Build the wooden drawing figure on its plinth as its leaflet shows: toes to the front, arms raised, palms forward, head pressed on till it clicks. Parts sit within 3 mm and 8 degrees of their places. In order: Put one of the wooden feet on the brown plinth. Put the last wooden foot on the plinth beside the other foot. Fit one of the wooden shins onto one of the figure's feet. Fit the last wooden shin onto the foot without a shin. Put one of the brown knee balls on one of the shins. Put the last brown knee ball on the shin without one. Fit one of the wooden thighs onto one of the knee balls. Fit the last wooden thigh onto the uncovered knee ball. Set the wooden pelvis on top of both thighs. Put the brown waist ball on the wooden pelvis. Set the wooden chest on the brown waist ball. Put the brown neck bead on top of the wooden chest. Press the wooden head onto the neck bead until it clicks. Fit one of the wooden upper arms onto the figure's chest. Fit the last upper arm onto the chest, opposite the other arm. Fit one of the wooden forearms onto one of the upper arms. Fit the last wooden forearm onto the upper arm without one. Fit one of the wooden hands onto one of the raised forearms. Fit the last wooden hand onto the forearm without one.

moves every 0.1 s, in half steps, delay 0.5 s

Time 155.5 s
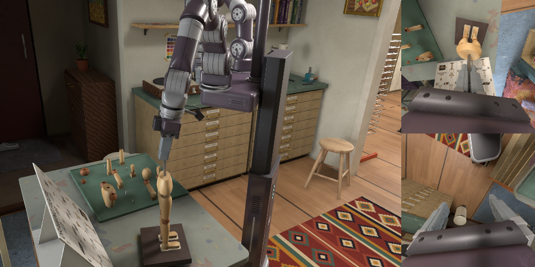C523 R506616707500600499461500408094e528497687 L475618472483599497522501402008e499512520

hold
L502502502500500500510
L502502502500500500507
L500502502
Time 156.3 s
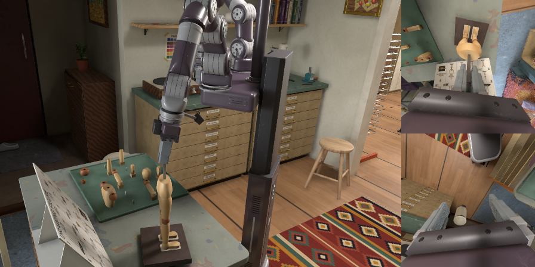C523 R506616707500600499461500408094e528497687 L475621472483599497522501402018e499513519

L541476515
L548468534
L542468556
L528474578
L510482594502500498540
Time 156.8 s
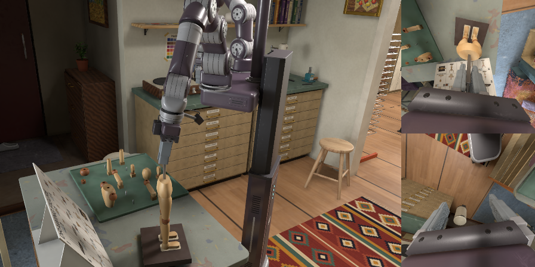C523 R506616707500600499461500408094e528497687 L475621472483599497522501402015e499513519

L495488602502500498540
L484494608502498498533
L467502605501492494500
L452510597500486490500
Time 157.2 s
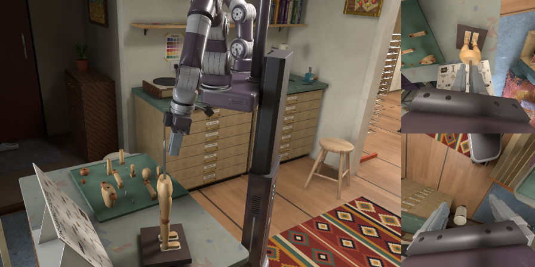C523 R506616707500600499461500408094e528497687 L483615478483598497522500402015e504506525

L434520586498480486500
L422526576497478482500
L416530567497476482500
L416534565495478485500
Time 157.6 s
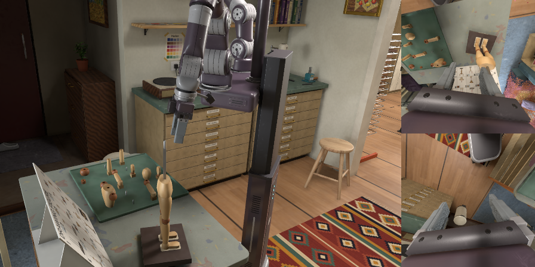C523 R506616707500600499461500408094e528497687 L483612499484599496523500403056e504498537

L416536567494480489500
L416538567491484493500
L416540565490490500500
L416544565488494502500
